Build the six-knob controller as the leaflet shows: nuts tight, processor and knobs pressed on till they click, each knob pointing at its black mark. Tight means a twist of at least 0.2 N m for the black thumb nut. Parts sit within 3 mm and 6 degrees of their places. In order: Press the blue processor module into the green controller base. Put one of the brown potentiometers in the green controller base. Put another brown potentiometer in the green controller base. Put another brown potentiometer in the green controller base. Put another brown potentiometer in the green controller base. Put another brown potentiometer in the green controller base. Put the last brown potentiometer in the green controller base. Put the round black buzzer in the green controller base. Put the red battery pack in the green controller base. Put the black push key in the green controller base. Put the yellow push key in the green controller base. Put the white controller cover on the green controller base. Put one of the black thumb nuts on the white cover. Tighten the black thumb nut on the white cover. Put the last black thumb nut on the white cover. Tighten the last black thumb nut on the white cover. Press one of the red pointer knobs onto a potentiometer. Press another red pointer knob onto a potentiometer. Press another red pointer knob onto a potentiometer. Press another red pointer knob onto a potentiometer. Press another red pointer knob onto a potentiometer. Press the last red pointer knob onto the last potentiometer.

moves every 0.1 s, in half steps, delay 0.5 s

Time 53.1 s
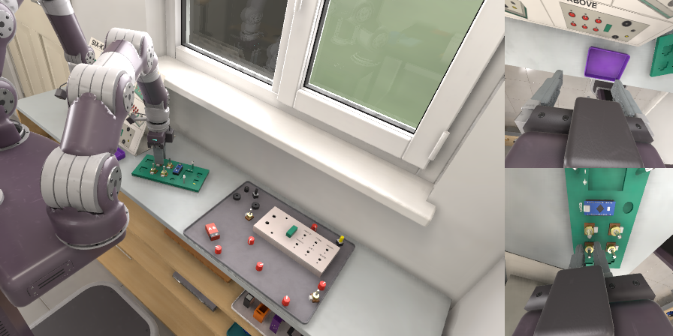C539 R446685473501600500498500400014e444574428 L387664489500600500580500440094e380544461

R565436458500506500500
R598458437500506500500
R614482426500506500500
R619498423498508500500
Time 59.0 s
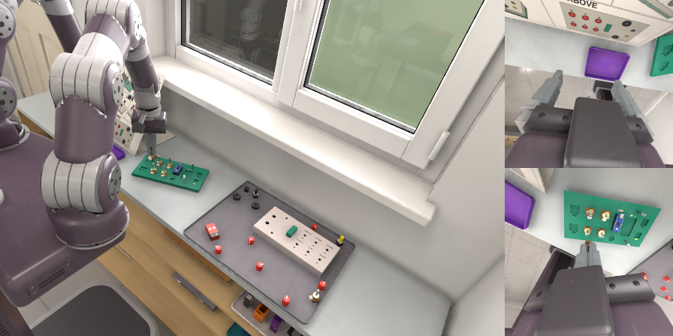C539 R438668463502600499597499525005e439558418 L387664489500600500580500440094e380544461

R500512496
hold
R500500498
hold
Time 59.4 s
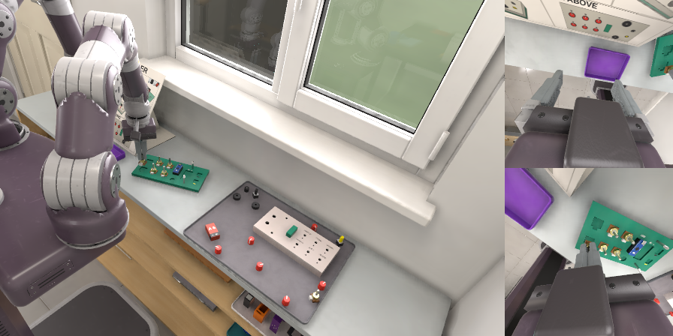C539 R434679466501600499593500536005e436567423 L387664489500600500580500440094e380544461

hold
hold
hold
R502498496
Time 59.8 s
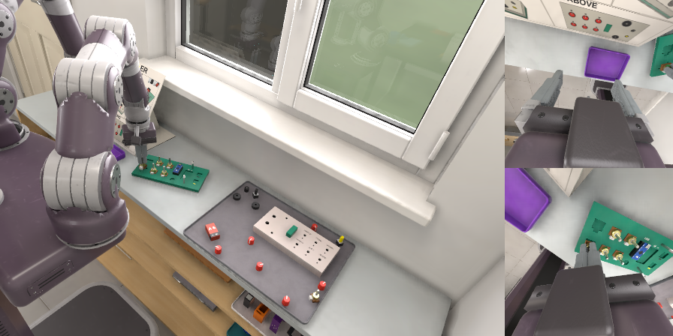C539 R433681466501600500593499536005e436568424 L387664489500600500580500440094e380544461

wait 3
R500504498500504500500
R500510496500506502500
R500510496
R502508498502502500500
R500508500
R500508498
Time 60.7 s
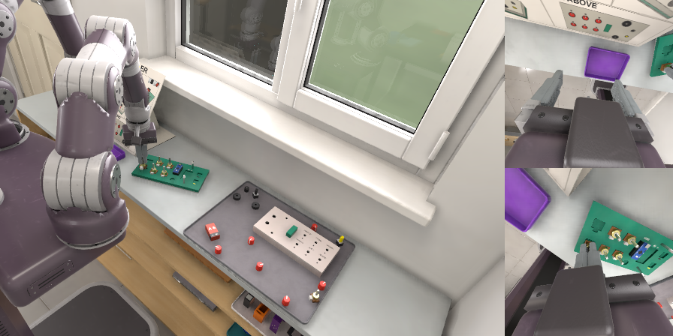C539 R434681465501600500593499536005e436568424 L387664489500600500580500440094e380544461

R500504498
hold
hold
R500502498500500500514
